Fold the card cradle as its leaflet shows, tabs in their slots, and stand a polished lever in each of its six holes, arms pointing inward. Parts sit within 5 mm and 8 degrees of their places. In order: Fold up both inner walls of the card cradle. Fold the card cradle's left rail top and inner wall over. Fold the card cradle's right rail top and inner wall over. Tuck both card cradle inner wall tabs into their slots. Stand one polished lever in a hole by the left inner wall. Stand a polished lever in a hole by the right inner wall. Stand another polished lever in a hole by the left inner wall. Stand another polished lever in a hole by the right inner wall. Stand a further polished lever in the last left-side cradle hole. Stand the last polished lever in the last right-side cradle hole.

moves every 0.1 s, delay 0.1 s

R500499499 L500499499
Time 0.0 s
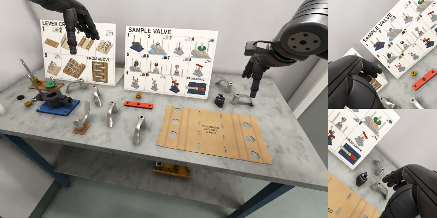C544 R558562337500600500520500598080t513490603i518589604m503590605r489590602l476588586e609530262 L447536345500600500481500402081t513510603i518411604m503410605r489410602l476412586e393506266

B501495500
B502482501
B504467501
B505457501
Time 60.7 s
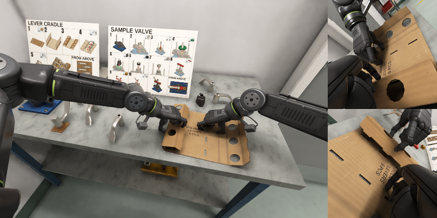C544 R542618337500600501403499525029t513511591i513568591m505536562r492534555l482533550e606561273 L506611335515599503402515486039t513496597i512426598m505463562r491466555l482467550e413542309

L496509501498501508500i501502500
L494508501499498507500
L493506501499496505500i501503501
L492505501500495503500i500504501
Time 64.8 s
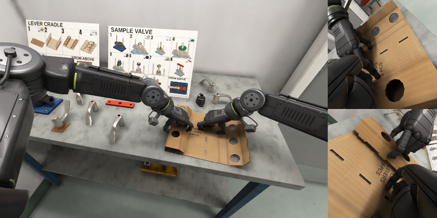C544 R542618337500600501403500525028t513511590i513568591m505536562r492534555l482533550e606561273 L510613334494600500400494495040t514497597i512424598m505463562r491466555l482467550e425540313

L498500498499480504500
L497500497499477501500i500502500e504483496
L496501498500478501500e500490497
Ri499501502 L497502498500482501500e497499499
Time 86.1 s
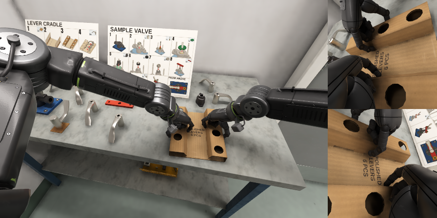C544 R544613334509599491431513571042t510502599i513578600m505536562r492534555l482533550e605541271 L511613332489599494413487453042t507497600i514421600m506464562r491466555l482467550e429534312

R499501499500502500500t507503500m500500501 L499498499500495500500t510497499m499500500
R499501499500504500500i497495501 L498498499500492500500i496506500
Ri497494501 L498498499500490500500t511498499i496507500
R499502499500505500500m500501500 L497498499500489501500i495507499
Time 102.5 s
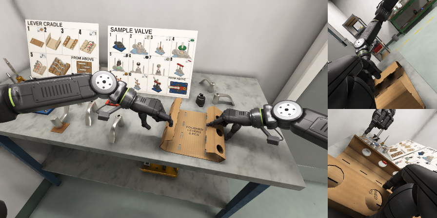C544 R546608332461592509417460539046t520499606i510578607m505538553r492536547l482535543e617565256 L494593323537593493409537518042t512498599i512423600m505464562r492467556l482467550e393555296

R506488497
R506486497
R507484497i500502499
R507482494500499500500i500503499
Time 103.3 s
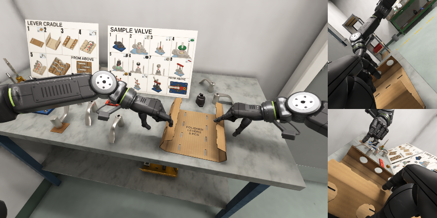C544 R550599329461592509415461536046t520499606i511577607m505538553r492536547l482535543e619561252 L494593323537593493409537518042t512498599i512423600m505464562r492467556l482467550e393555296

R496482474504488497500t495493498i502509498m500500505r500499503l500498504e503492494 Le501497501
R497487481503491498500t495493498i502507498m500500505r500499505l501498505e503494494
Rt496496499i501505499m500500505r500499504e501496498
R500497495t498497499i501504499m500499504r500499504l500500501
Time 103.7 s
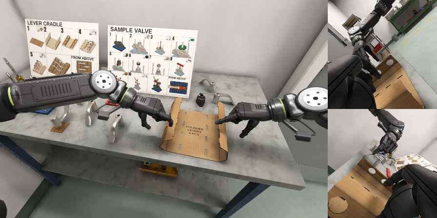C544 R549593321463593509410462523056t515492604i512585605m505537557r492535551l482534547e621558249 L494592323537593493409537518042t512498599i512423600m505464562r492467556l482467550e393554296

Ri500504499m500499503l500500501
Rm500500502l500500501
Rr500500501
R500500499500501499500t499502501i500497501l500499501 L500500499500499501500
R502501503499506497500t499507501i500492500 L501502503500495503500
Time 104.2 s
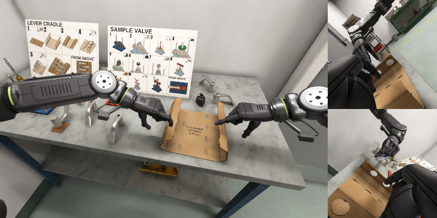C544 R549592320463593509410462521060t513490603i513588604m505537562r492534555l482533549e621557249 L494592323537593493409537518042t512498599i512423600m505464562r492467556l482467550e393554296

R505502508497512494500t500510498i500491497 L503503508500491506500
R508503512496517491500t500510496i500495497 L504504512500488508500
R509504513495519490500t501508500i500496501 L505505513500486509500
R509504514495520490500t501514505i501483502m500500498r500500498l500501499 L505506514501485509500
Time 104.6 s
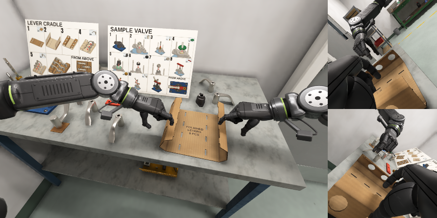C544 R551593323469595509411468531046t512498602i513578603m505537562r492534555l482532550e621556249 L494594325532595495406532511042t512498599i512423600m505464562r492467556l482467550e394552297

R509505514495520489500t501494500i500499497m500499500r499500500l501500500 L505506514501485509500
R509505514495520489500t500493495m500500501r500500501 L505506514501485509500e513478508
R508504513496519490500t499494494m500500501r500500501l500500501 L505505514500485509500
R506502509497514492500t500504497i500499500 L505505514501485509500
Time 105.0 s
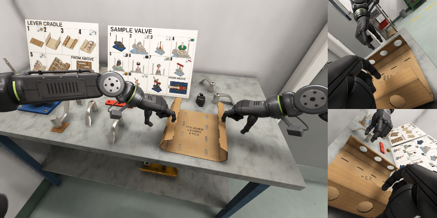C544 R554595327483598509417481552041t513501605i513573602m505536562r492534555l482533550e620551250 L496596330523597500403523495042t512498599i512423600m505464562r492467556l482467550e397546299

Rt501518500i501483498m500500498r500500498l500500499 L504505514501486509500
Rt498499498i500502500m501500500r499500500l501500500 L503503510501490507500
Rm500500501r500500501 L501501505500494504500
Rt499491497m500500501r500500501l500500501
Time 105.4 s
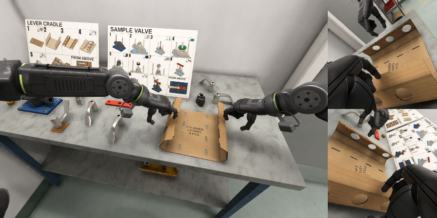C544 R556596330490599507423488562028t513510602i513567600m505537561r492534555l482533549e619548251 L497598335513599502403513480042t512498599i512423600m505464562r492467556l482467550e402539302

Rt501496498
Rt500499500 L500500499
hold
R500501500t501500500
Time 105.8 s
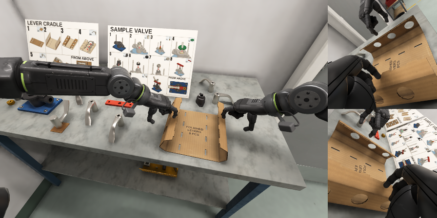C544 R556596330491599507423488563043t512501599i513577601m505537562r492534556l482533550e619548251 L497598335512599503403512478042t512498599i512423600m505464562r492467556l482467550e403538302

R497504500 L502504499
R494508501 L504508498
R491509502 L507510498
R488509502 L509510497
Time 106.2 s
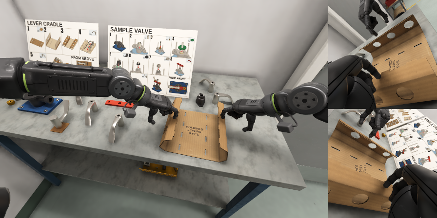C544 R555597330491599507423488563043t513502600i513577601m505537562r492534556l482533550e619549252 L497599335512599503403512478042t512498599i512423600m505464562r492467556l482467550e404539302

R487509502 L510510496
R486509502 L511510496i501500500
R486510502 L511510496e512498507
R487511502i500499499 L510511496i501501500e513498507
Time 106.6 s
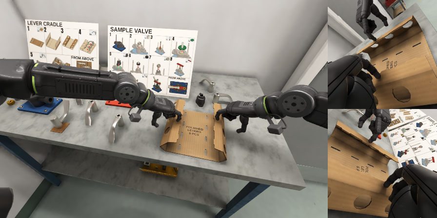C544 R552600331491599507423488562043t513502599i513578601m505537562r492534556l482533550e618549255 L501602335512599503403512478043t512498599i512422600m505464562r492467556l482467550e406539305

R488512502e494501511 L509511497
R490513501e495500509 L508512497
R491513501 L506513497
R492514501 L506514497
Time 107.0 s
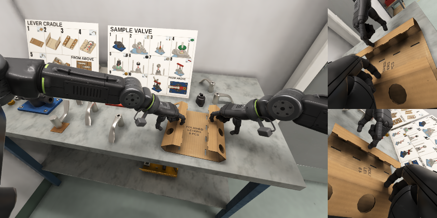C544 R548604332491599508423488562043t513502599i513578600m505537562r492534556l482533550e616550258 L504606334512599503403512478043t512498599i513422600m505464562r492467556l482467550e410539306

R493514501i500498501 L506512498500500502500i500502501
R493514501499500499500 L507510498500500503500
R493511501498500497500 L508506498499500505500
R492508501497501495500 L509504497499499506500i499501500
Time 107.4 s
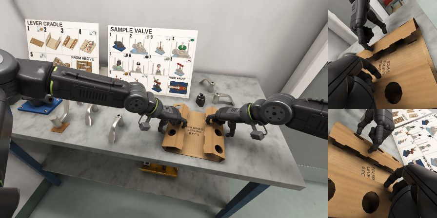C544 R545608333491599507423488562043t513502599i513578600m505537562r492534556l482533550e615551261 L506610334510599503403511478042t512498599i513423601m505464562r492467556l482467550e414539308

R491506501496502494500 L510503497499499506500
R490505501496502495500 L509503497499498505500t500500501
R493504501497502496500 L507502497
R496502500 Lt501499501i500499500
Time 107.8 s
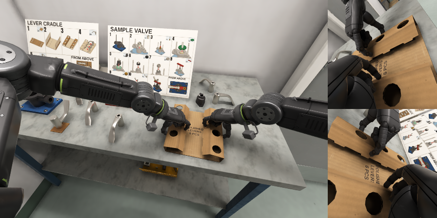C544 R543611333496600503423495564043t512501599i513577600m505537562r492534556l482533550e612550265 L509611333504600501403504477043t511499599i512424601m505464562r492467556l482467550e419537310

Lt502498500
Lt503498500
Ri499500500
Lt504497499i501500499
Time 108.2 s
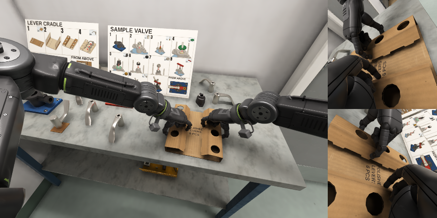C544 R542611333498600502424497565043t512501599i513577600m505537562r492534556l482533550e611549266 L509612333502600501403503476044t511500600i512423601m505464562r492467556l482467550e420537311

R499500499500499500500 L501500499500500501500
R498502500497496497500t502502500 L502501499499503504500
R498503501495493494500 L503502499498505508500
R497504502493492491500t503502500 L503503500498507512500i500500501
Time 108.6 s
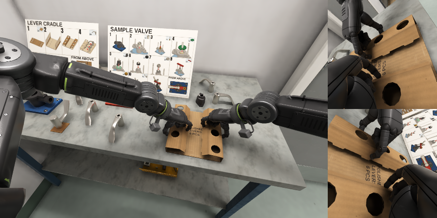C544 R542612333499600501423498564043t511501599i512577600m505537562r492534556l482533550e610549267 L510612333501600500403501477043t513499599i513422600m505464562r492467556l482467550e421537311

R497504502492493490500i501500501 L503503500498507513500
R497503500494499492500 L503502499498501509500t500498500
R497501499496506495500 L503501497499494505500t499498500e514489501
R497500497499511498500t500502500 L502500496500489502500i499501500
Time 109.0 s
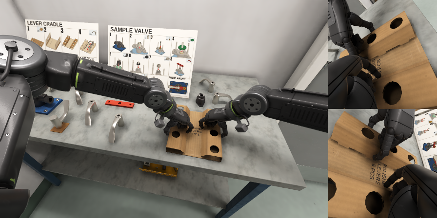C544 R542613334508599494419511558043t514501599i512578601m505537562r492534556l482533550e606548271 L510613333489599498402489483044t515499599i513422600m505464562r492467556l482467550e426537312

R498500497500514499500e497490501 L501499496500486501500t499497500e506490499
R499500496500517500500i500499500 L499499496500483500500i499502500e501496499
R501500496500519500500 L498499497500481500500e500497499
R502500496500519500500t506502500 L496499498500481500500t505497500
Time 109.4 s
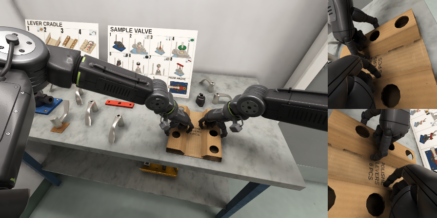C544 R541613333509599491428513568044t509501600i514579601m505537562r492534556l482533550e605545272 L510613332487599496406487470044t509499599i513421600m505464562r492467556l482467550e428533312

R503500496500517500500i498497500 L495500498500484500500i499504500
R503500496t509502500i498496500 L496500498500489500500t508498500
Ri498495500 Lt509499500i497505501
Rt510501500i497495500 Lt510499500i497505501
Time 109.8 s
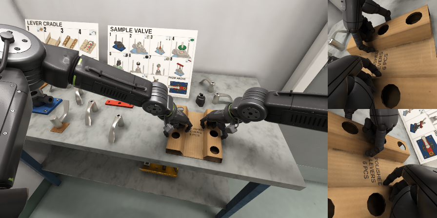C544 R542613332507599490440512579043t507502599i515580601m505537562r492534556l482533550e606543270 L509613331489599494412487454043t507497599i515421600m505464562r492467556l482467550e427532311

R500500499t512501499i497495499 Lt511499499i496506500
Rt512500499 Lt512499499
Rt513500499i496495499 Lt513499499i496506500
Rt514500500 Lt513499499i495506500
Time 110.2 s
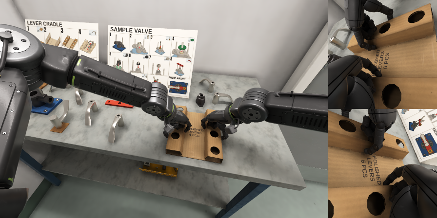C544 R542613332507599490441512580042t508502599i515578600m505537562r492534556l482533550e606543270 L509613331489599494413488453043t508498599i515422600m505464562r492467556l482467550e427532311

R500500499500503499500 L499500499500497501500t514499499
R500500499500504499500t515501499i495496500 L499500499500495501500
R501501499500506499500t515501499 L498501499500493501500
R501501498500507500500i495496500 L498501499500491501500i495506500
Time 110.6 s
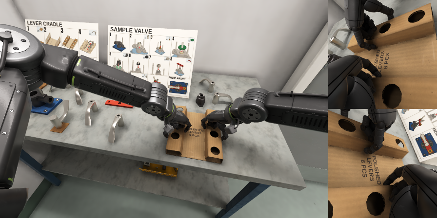C544 R542613332507599490441512580043t510501599i514577600m505536562r492534556l482533550e606543270 L509613331489599494413488453043t509499599i514422600m505464562r492467556l482467550e427532311

R502502498500507500500i494495500 L498501499500491501500t515498500
R502502498499507500500t515501499 L498502499500491501500
R502502499499507500500 L498502499500491501500
R501503499t516501499 L498503500i494506499
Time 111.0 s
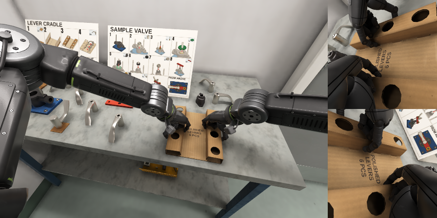C544 R543613332507599490445512582043t509501599i514578600m505537563r492534556l482533550e606543270 L509613331490599494416488448043t508499599i514422601m505463562r492467556l482467550e427532311

R501504499i494495500 L499504499
Rt517502500 Lt517498499
Rt518502500 Lt518498499
hold
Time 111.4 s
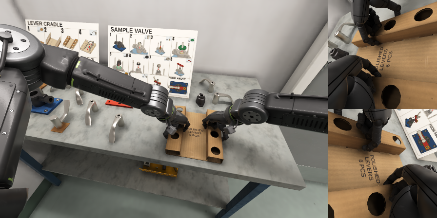C544 R543613332506599490446512583043t508501599i513578601m505537563r492534556l482533550e607543270 L509613331490599494417488445043t507499600i513423600m505463562r492467556l482467550e427532312

Lt519498499
R502504499500504499500i494494499
Rt520502498 Lt520497499
Li494505499
R501503500 Lm501499500
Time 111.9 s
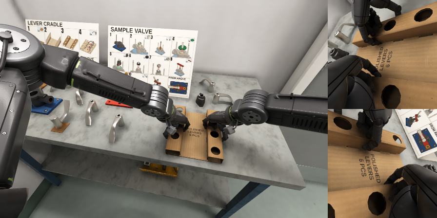C544 R543613332507599490446512583043t510501600i513578600m505537563r492534556l482533550e607543270 L509613331490599494417488445043t507498600i513423600m505463562r492467556l482467550e427532312

Lt521497498
R500504500499502500500i494494499
R500504500499501500500t519502498 L501503500499495501500i494506499
R500504500500499500500 L502502499t522497498m500500501
R499505501500499499500t519503498 L502502499499494501500
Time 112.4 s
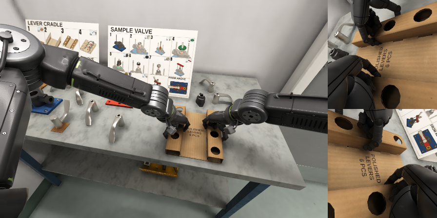C544 R543613332507599490445512582043t510501599i512577600m505537562r492534556l482533550e607543271 L509613331490599494417488445043t507499600i512423600m506463562r492467556l482467550e427532312

Lt523497498
R499504500499501500500
Lt524496498
Ri496496499
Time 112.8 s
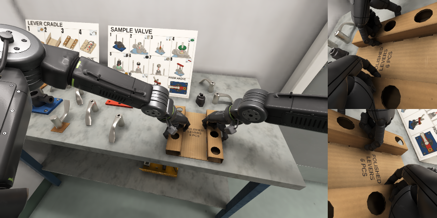C544 R543613332507599490442512580043t511500599i512577600m506536562r492534556l482533550e606544271 L509613331490599493418488444043t507499600i512423600m506464562r492467556l482467550e428532312

Rt518504498 Lt525496497
Lt525495497i495506500m499499501
hold
R498504500500502499500t517505498m499501501 L502502500t525495497
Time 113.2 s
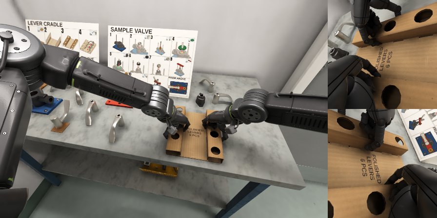C544 R543613332507599490442512580043t512500599i512577600m506536562r492534556l482533550e606544271 L509613331490599493418488444043t508499600i512423600m505464562r492467556l482467550e428532312

R497504500500501499500t517505499 L503502499t525495497
R496504500500500500500 L504501499m500499502
R496504500500500500500i497497500 L505501499500495501500i495505499
L504501499500494501500t523494497
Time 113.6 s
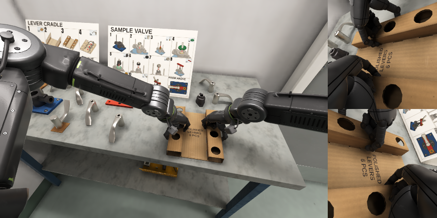C544 R542613333508599490440513579043t511500600i511576600m505537562r492534556l482533550e606544271 L509613331490599493418488444043t510499600i512424601m505464562r492467556l482467550e428532312

Rt518506498 L503502499499493501500
Rt517506498 L502502500499492501500i496503499
Ri498498499 L501503500499492500500
Rt517506498 L500504500e506499501
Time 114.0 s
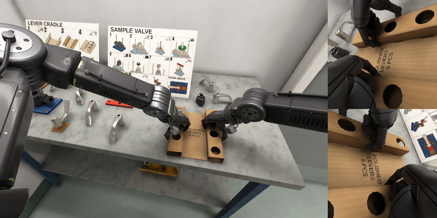C544 R542613333508599490439513578043t511501600i511577600m505537562r492534556l482533550e606544272 L509613331490599493420487441043t509500600i512424600m505464563r492467556l482467550e428532312

R498504500i499498499m500500501 L500505500t523493496i495502499e506499501
Rt517506498 L500505500500495501500e506501502
Li496502500m501499500e505502502
Ri499497500m501500500 Lt523493497
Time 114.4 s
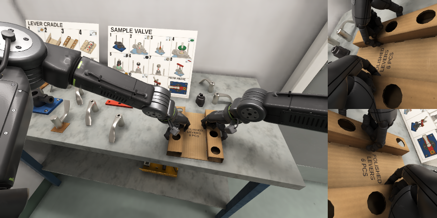C544 R542614333508599490439513578043t511501600i512577600m505537563r492534556l482533550e606544272 L509613331490599493421488440043t509499599i512423600m505463563r492467556l482467550e429532312

Rt516506498 Lm501500500
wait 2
R498504499m500500499 L499504501t522492497i495502499
R499504499500502500500i499498501 L498503501m500500499
R500504499500501500500 L497503501
L497503501499494501500
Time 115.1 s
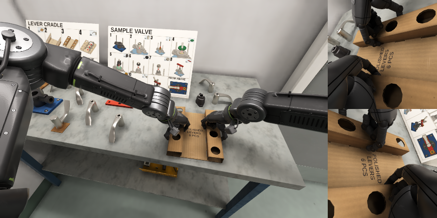C544 R542614333508599490439513578043t511502600i512577600m505537563r492534556l482533550e606544272 L509613331490599493421488440043t509498600i513423600m505463563r492467556l482467550e428532312

R500504499 L497504501
Rt514505498 L497505501
Rt513504498i498495499 Lt520494497m500501499
hold
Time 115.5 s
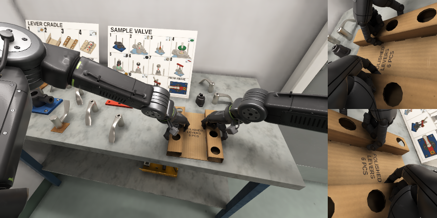C544 R543614333508599490438513578042t513503599i513579601m505537563r492534556l482533550e606544271 L508613331490599493421488440043t510497599i514421600m505463563r492467556l482467550e428532312

R499504500t512503499 Li493505500
Ri498494500 Lt519495498
Rt512502499 Lt518495498
Rt511502499 Li493506499
Ri497493500
Rt510502499 L497503501t517496498i492506499m501501498
R500504499 L496502501
R501504499t509501499i497493500 L495501501i492507499
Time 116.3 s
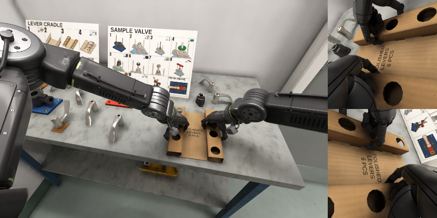C544 R543614333508599490438513578042t513502599i513578600m505536562r492534556l482533550e606544271 L508613331490599493421487439042t511497599i513421600m506464562r492467556l482467550e428532312

L495501501
Ri497492500 L495502502t516498499
R502504499t508501500 L495503502i492509499
L496504502t516499499i492510499m500500501
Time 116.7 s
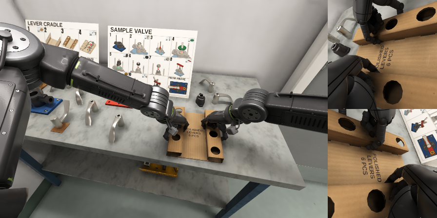C544 R543614332508599491438512578043t513502599i513579600m505537562r492534556l482533550e606544271 L507613331490599492421487440041t512496599i513420600m506464561r492467556l482467550e427532312

Ri497491500 Lt515500499i492511499m499500501
Rt507500500
Lt515501499i492512499
Ri497490500 Lt514501499
Rt506500500 Li492513499
Rm500499499 L496503502t513501499m499499501
R503504499499502500500i497489500 L495503502i492514499
Rt505500500 L494502502t512501499
R504505499499501500500i497489499 L493502502500496501500i492515499m500499502
